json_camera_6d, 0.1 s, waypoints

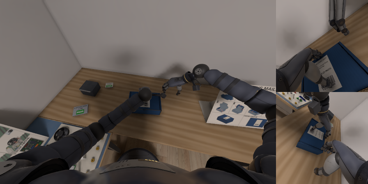R 230 5 643, 5 62 78, -96 -19 21, 70, tips 15 4 124, 21 89 125, 4 89 125, -13 90 122, -28 92 108. L 61 42 697, 1 58 82, -8 82 -57, 95, tips 15 12 123, 21 -99 125, 4 -97 124, -13 -99 121, -27 -97 106. Base. Head -1 52. Camera 664, 0 -61 -79
{"right": {"position": [0.230, 0.005, 0.643], "rotation": [-0.281, 0.759, -0.587, -0.958, -0.188, 0.215], "gripper": 0.070, "thumb": [0.015, 0.004, 0.124], "index": [0.021, 0.089, 0.125], "middle": [0.004, 0.089, 0.125], "ring": [-0.013, 0.090, 0.122], "little": [-0.028, 0.092, 0.108]}, "left": {"position": [0.061, 0.042, 0.697], "rotation": [0.997, 0.063, -0.052, -0.081, 0.815, -0.573], "gripper": 0.095, "thumb": [0.015, 0.012, 0.123], "index": [0.021, -0.099, 0.125], "middle": [0.004, -0.097, 0.124], "ring": [-0.013, -0.099, 0.121], "little": [-0.027, -0.097, 0.106]}, "base": [0.000, 0.000, 0.000], "head": [-0.010, 0.911]}

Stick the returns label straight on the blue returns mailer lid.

{"right": {"position": [0.230, 0.004, 0.644], "rotation": [-0.284, 0.757, -0.589, -0.957, -0.187, 0.222], "gripper": 0.070, "thumb": [0.015, 0.004, 0.124], "index": [0.021, 0.089, 0.125], "middle": [0.004, 0.090, 0.125], "ring": [-0.013, 0.090, 0.122], "little": [-0.028, 0.091, 0.109]}, "left": {"position": [0.060, 0.048, 0.700], "rotation": [0.997, 0.059, -0.048, -0.076, 0.809, -0.583], "gripper": 0.096, "thumb": [0.015, 0.010, 0.124], "index": [0.021, -0.099, 0.125], "middle": [0.004, -0.102, 0.126], "ring": [-0.013, -0.099, 0.121], "little": [-0.027, -0.098, 0.106]}, "base": [0.000, 0.000, 0.000], "head": [0.002, 0.907]}
